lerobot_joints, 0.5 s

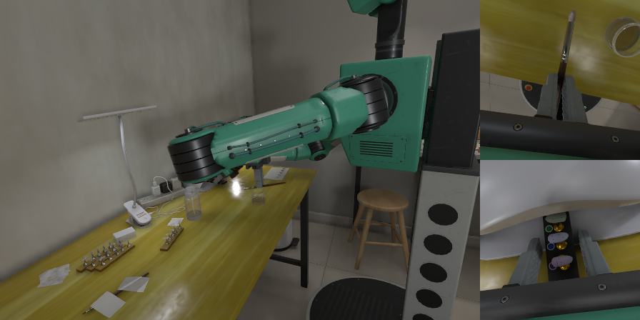R joints 46 8 -60 75 4 -65 55, 758 13 775, 74 6 -67, 8 -100 1, 44. L joints 75 52 -86 132 81 -90 93, 403 194 881, -6 -1 -100, 24 -97 0, 7. Torso joints 602. Base. Camera -62 921 1234, 57 -77 -29, -81 -58 -7
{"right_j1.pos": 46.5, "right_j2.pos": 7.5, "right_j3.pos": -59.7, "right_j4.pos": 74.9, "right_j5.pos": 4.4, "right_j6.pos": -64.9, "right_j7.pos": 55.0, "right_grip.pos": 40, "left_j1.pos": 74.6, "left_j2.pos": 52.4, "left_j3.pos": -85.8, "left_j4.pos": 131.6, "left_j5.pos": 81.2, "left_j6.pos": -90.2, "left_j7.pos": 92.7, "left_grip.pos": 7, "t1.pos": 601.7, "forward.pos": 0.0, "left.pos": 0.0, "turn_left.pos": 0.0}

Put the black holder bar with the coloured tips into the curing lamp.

{"right_j1.pos": 41.9, "right_j2.pos": 11.3, "right_j3.pos": -62.1, "right_j4.pos": 85.6, "right_j5.pos": -3.1, "right_j6.pos": -67.6, "right_j7.pos": 60.6, "right_grip.pos": 41, "left_j1.pos": 74.6, "left_j2.pos": 52.5, "left_j3.pos": -85.8, "left_j4.pos": 131.6, "left_j5.pos": 81.2, "left_j6.pos": -90.2, "left_j7.pos": 92.6, "left_grip.pos": 0, "t1.pos": 601.3, "forward.pos": 0.0, "left.pos": -0.2, "turn_left.pos": 0.0}
